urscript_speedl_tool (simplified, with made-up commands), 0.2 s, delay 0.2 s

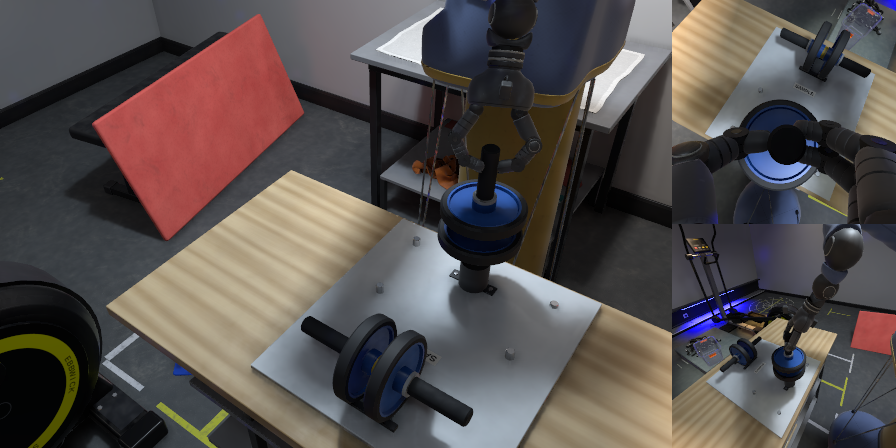R 238 646 897, -14 88 -45, -97 -4 24, 22, tips 0 -24 157, 15 19 160, -15 22 161. Camera 947, -3 64 76, 100 5 0

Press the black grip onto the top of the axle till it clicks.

speedl(in_tool([-0.010, -0.001, -0.082, 0.00, 0.00, 0.00]), a=5)
rq_move(202)
set_thumb([0.000, -0.020, 0.002])
set_index([0.000, 0.028, 0.000])
set_middle([0.000, 0.021, -0.002])
